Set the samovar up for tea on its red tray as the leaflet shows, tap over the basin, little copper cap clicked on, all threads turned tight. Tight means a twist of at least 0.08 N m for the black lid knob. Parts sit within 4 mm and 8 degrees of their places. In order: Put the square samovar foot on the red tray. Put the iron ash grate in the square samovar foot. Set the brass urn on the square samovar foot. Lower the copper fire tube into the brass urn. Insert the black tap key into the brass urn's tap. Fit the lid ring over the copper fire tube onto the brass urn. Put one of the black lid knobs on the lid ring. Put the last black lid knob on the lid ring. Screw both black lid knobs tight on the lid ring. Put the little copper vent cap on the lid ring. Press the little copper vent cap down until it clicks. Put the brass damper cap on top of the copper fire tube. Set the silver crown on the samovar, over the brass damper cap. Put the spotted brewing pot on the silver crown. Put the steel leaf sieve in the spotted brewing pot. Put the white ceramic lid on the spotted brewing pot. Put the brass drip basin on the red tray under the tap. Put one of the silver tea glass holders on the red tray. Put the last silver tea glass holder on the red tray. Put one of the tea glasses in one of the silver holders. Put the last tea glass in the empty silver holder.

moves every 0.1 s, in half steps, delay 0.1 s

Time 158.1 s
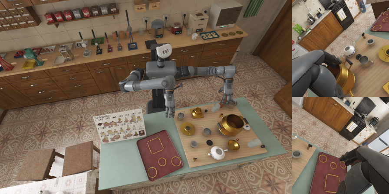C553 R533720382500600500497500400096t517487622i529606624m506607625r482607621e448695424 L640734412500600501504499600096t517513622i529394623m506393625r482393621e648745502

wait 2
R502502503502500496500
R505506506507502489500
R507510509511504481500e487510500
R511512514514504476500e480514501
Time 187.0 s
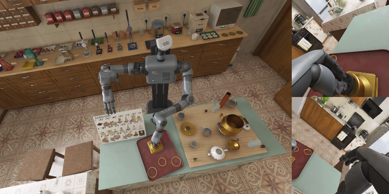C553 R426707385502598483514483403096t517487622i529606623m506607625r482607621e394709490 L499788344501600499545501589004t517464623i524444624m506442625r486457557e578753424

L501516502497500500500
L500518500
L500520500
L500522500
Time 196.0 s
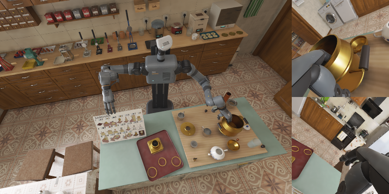C553 R426707385502598483514483403096t517487622i529606623m506607625r482607621e394709490 L648780383500600500423500564036t517480624i526428625m506427625r485427621e631762485

Lt500495500i500505500m500505500r500506500
Lt500495500i500505500m500505500r500506500
Lt500495500i500505500m500505500r500506500
Lt500495500i500505500m500505500r501506500
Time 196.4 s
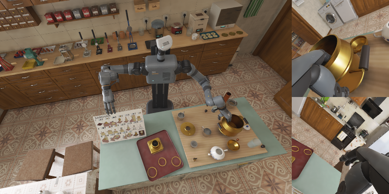C553 R426707385502598483514483403096t517487622i529606623m506607625r482607621e394709490 L648780383500600500423500564024t517475624i525434625m506434625r486434621e631762485

Lt500495500i500505500m500505500r501506500
Lt500495500i500505500m500505500r501506500
Lt500495500i500505500m500505500r501506500
Lt500495500i499505500m500506500r501506500
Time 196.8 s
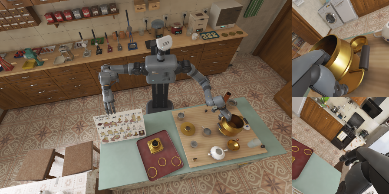C553 R426707385502598483514483403096t517487622i529606623m506607625r482607621e394709490 L648780383500600500423500564013t517469624i525440625m506440625r486441621e631762485

Lt500495500i499506500m500506500r501506500
Lt500494500i499506500m500506500r500501499
Lt500498499i500502499m500501499r500503499
Lt501486495i499508497m500503498r500505498
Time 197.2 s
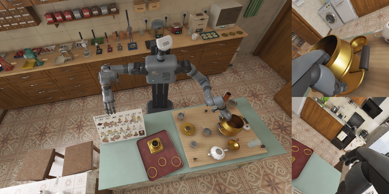C553 R426707385502598483514483403096t517487622i529606623m506607625r482607621e394709490 L648780383500600500423500564002t517465624i524445625m506446625r487445622e631762485

Lt503473488i499515493m500506496r500505498
Lt505464481i498520490m500509495r501507497
L500492503
L501480502i498520490m500509495e509490495
L500468500
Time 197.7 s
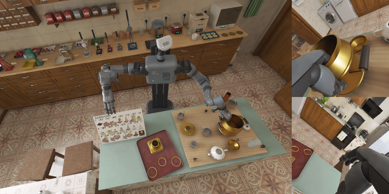C553 R426707385502598483514483403096t517487622i529606623m506607625r482607621e394709490 L648780383500600500423500564000t517462623i524447625m506448624r487445622e631762485

L497458500t505466482r501508497
L497452500t505465482m500509496
L498452501
L498458501497498493500
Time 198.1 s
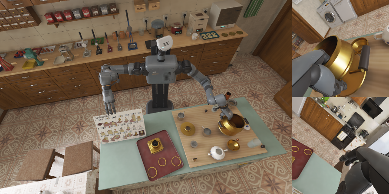C553 R427707385502598483514483403096t517487622i529606623m506607625r482607621e394709490 L648774383498600501423497564000t517463623i524448624m506449624r487446622e633761483

L498472501
hold
hold
hold
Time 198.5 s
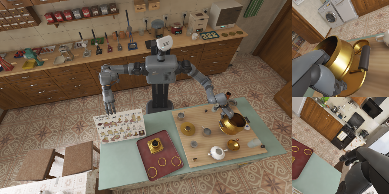C553 R427707385502598483514483403096t517487622i529606623m506607625r482607621e394709490 L648771383499600502423498563000t517464623i524448624m506449624r487446622e633760481

L498488504495500494500
L500484503495502491500
L502462503495512491500i499518491m500507496
L509438505495526494500
L522430508495548494500
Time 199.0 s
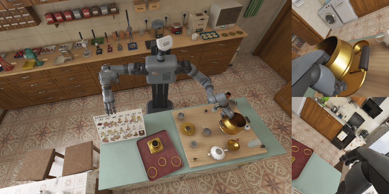C553 R427707385502598483514483403096t517487622i529606623m506607625r482607621e394709490 L648769383500600501425499566000t517464624i524448624m506449624r487447622e634759482

L532438511494568492500
L536446513494580492500
L538448513494582492500
L537448511493582495500
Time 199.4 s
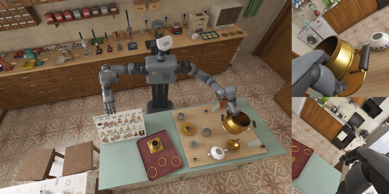C553 R427707385502598483514483403096t517487622i529606623m506607625r482607621e394709490 L655758385501600500463500593000t517464624i524448624m506449624r487446622e638754486

L534448511492582496500
L534448511492582496500
L537448511490580497500
L537450511492580499500
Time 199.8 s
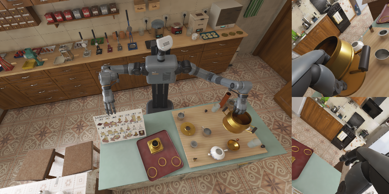C553 R427707385502598483514483403096t517487622i529606623m506607625r482607621e394709490 L663749387501600498524502597000t517464624i524448624m506449624r487446622e643745482

L533452509493580501500
L525458508493568501500e517418453
L518464506493550501500e512422470
Re501498502 L511474507494526502500t505463481i499517492m500506497r501508496e505452483
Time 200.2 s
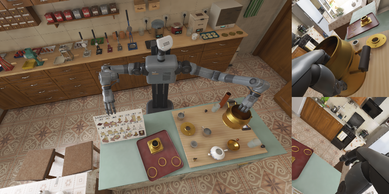C553 R427707385502598483514483403096t517487622i529606623m506607625r482607621e394709490 L671741388499600497572503569000t517464624i524448624m506449624r487446622e647729471

Le502484493
L497490502494500505500
L497490502493498508500
L497488502
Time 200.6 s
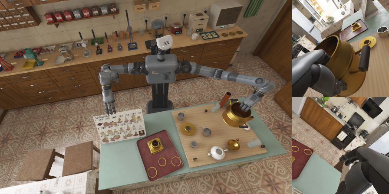C553 R427707385502598483514483403096t517487622i529606623m506607625r482607621e394709491 L673739389498600497580503560000t517464624i524448624m506449624r487446622e647723469

L497488502495500507500
hold
L497488502494500505500
hold
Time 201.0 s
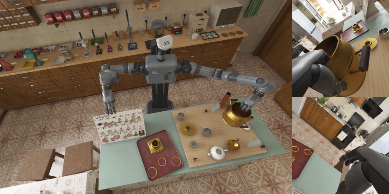C553 R427707385502598483514483403096t517487622i529606623m506607625r482607621e394709491 L673739389496600496580505560000t517464624i524448624m506449624r487446622e647723469

hold
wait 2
L495486504
L494484505495500507500
hold
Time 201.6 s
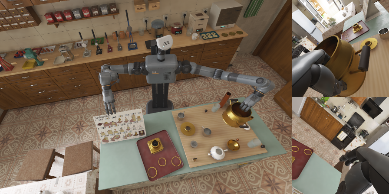C553 R427707385502598483514483403096t517487622i529606623m506607625r482607621e394709491 L673739389496600496579506561000t517464624i524448624m506449624r487446622e647724469

hold
hold
B499500496
B495500485
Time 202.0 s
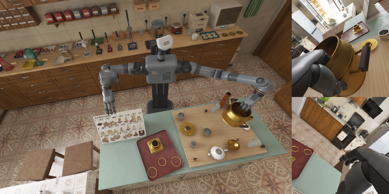C553 R427707385502598483514483403096t517487622i529606623m506607625r482607621e394709491 L672739389495600496579507560000t517464624i524448624m506449624r487446622e647724469

B489500468
R492498509 L493486503 B484501450
B480501438
R492500509499502498500 L490484503 B478501432
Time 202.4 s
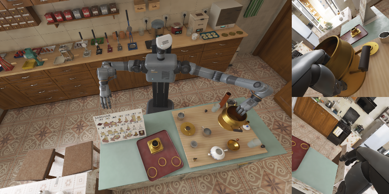C553 R415707401500599483504483402096t517487622i529606623m506607625r482607621e393709505 L659739378494600496585507552000t517464624i524448624m506449624r487447621e644724463

B477502431
L500490503495502504500 B477502432
B479501439
L501488504495500504500 B483501452
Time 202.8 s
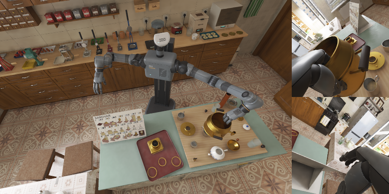C553 R396707436497598483482483403096t517487622i529606623m506607625r482607621e397710542 L630739363494600498594506532000t517464624i524448624m506449624r487447621e633724448

B487501465
R500500500 L501490502 B493500480
B498500492
R500500497 L504490502497498505500 B502500494
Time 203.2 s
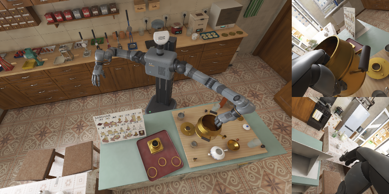C553 R390707454495598483473482405096t517487622i529606623m506607625r482607621e402710563 L617738359494600498597506523000t517464624i524448624m506449624r487446621e626724442

Lt506462480i499516492m500505497 B505500484
L497488502 B508500471
R492502506 B510500459
L488486502 B512500450
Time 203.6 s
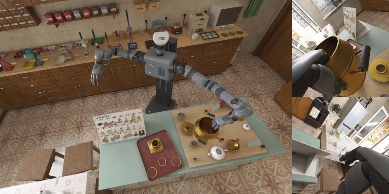C553 R386706458494598484468483407096t517487622i529606623m506607625r482607621e403709565 L608739352494600498598506519000t517464624i524448624m506449624r487446621e623724437

B514499444
B516499438
R499498506 L498490501498502507500 B518499433
R498500507 L497488502 B519499428
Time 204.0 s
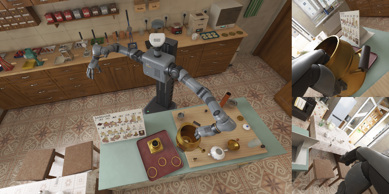C553 R373707478491598485453483414096t517487622i529606623m506607625r482607621e408709580 L572739335494600499600506502000t517464624i524448624m506449624r487446621e604724417

B520499422
B520498419
L498486507497500505500 B521498417
B521498418
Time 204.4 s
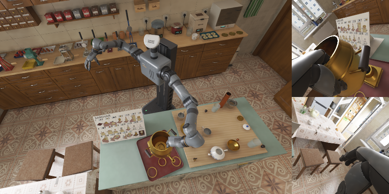C553 R362707504489598487436483425096t517487622i529606623m506607625r482607621e419710598 L529739323494600501598506481000t517464624i524448624m506449624r487447621e572724395

B521498420
L501490504501500507500 B521498422
B520498425
B518498430
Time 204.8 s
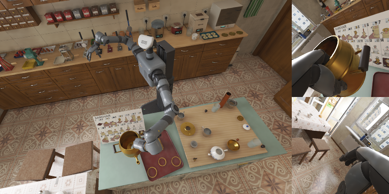C553 R357707537486598490420483443096t517487622i529606623m506607625r482607621e435710615 L474739321494600502590506458000t517464624i524448624m506449624r487446621e534724381

L504486505 B517499436
B515499443
B513499450
R504498502 B511499458
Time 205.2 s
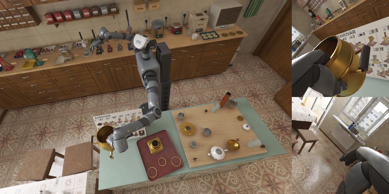C553 R359707567484598493409483461096t517487622i529606623m506607625r482607621e450710625 L426739331494600503579506439000t517464624i524448624m506449624r487446621e501724376

L506488501 B509499467
B507499476
R504498502 B504499485
R503498500 L507488502502498506500i499515493 B500499495
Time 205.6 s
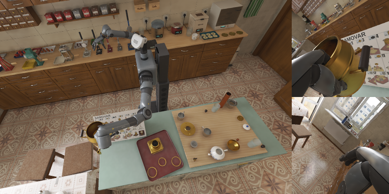C553 R361707579483598495406483470096t517487622i529606623m506607625r482607621e459710629 L407739338495600503573506432000t517464624i524448624m506449624r487446621e483724376

B492499505
B480499513
B467499520
B456499525
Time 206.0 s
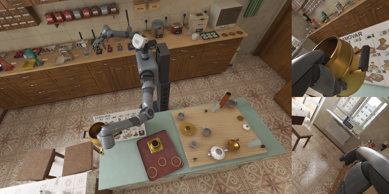C553 R363708576484599494407483467096t517487622i529606623m506607625r482607621e461709629 L416739336495600503575505435000t517464624i524448624m506449624r487446621e489724376

R514494504 L514482504 B447498530
B441498535
R504498505500498500500 L505486503 B438498537
B437498537
